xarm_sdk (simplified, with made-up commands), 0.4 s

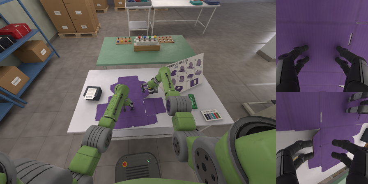R 629 -149 69, 9 46 -88, -6 89 46, 44, tips 18 -28 129, 18 32 130, -18 32 131, -18 -30 130. L 511 43 17, 2 -1 -100, -1 100 -1, 75, tips 19 46 147, 18 -45 146, -18 -45 147, -18 47 146. Base. Head -7 53. Camera 100 -12 777, 60 -7 -80, -12 -99 0
right.set_servo_cartesian([629.1, -149.0, 69.4, 152.4, 6.0, -179.5])
right.set_gripper_position(297)
right.move_thumb(18.4, -28.4, 128.7)
right.move_index(18.4, 31.8, 130.4)
right.move_middle(-18.4, 32.1, 130.6)
right.move_ring(-18.4, -30.2, 129.9)
left.set_servo_cartesian([511.0, 43.4, 17.3, -179.6, 0.9, -179.6])
left.set_gripper_position(504)
left.move_thumb(18.6, 45.9, 146.8)
left.move_index(18.4, -44.8, 146.3)
left.move_middle(-18.4, -45.3, 146.8)
left.move_ring(-18.4, 47.5, 146.4)
base.move(0.0, 0.0, 0.0)
head.move(-7.1, 53.1)

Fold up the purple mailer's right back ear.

right.set_servo_cartesian([628.7, -109.3, 85.9, 144.5, 6.2, -180.0])
right.set_gripper_position(285)
right.move_thumb(18.3, -26.7, 131.4)
right.move_index(18.4, 31.8, 129.8)
right.move_middle(-18.4, 32.1, 130.1)
right.move_ring(-18.4, -32.2, 130.4)
left.set_servo_cartesian([508.8, 44.5, 2.7, -179.9, 0.3, -179.7])
left.set_gripper_position(544)
left.move_thumb(18.5, 45.7, 147.0)
left.move_index(18.4, -51.5, 147.4)
left.move_middle(-18.4, -48.8, 146.9)
left.move_ring(-18.4, 41.8, 147.4)
base.move(0.0, 0.1, 0.0)
